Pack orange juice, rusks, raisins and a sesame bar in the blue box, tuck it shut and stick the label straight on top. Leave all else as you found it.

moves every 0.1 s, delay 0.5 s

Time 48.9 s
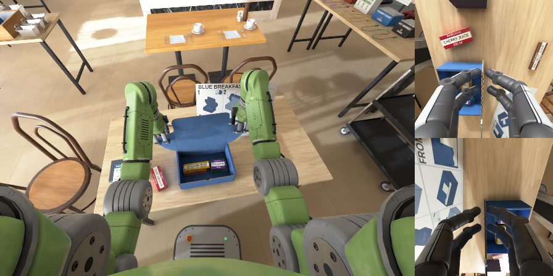C557 R534655366493600499517500402007t518488646i518511647m482511647r482489647e545611292 L451655351507600501483500599003t518508647i518489647m482487646r482513646e449613276 E500557

R500500489500523500500t500517490i500477486m500475485r500523486 L504500490500477500500t500494498i500506498m500505498r500495498
R499499488500524500500t500523486i500471481m500468479r500529481 L505500489500475500500t500485493i500518491m500518491r500485491
R498498489500525500500t500522487i500472483m500468480r500527483 L506499490500475500500t500478488i500528484m500529483r500475484e502503490
R496499489500525500500e499503496 L507499491500476500500t500476486i500530482m500532481r500473483e502501491
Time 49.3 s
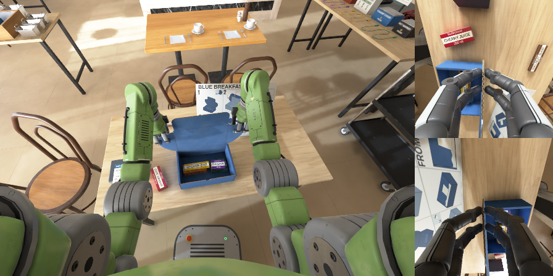C557 R534655365493600500507500400000t518491647i518508648m482509648r482492647e545612291 L451655350507600502474500596001t518507647i518490647m482491647r482508647e449614275 E500557

R495499489500525500500i500473483r500526484 L508499491500476500500
R494499490500524500500m500469481 L508499492500475500500m500530482r500474484
R494499491500524501500 L509499493500475499500i500528483e502501493
R493499491499524501500 L510499494500476499500
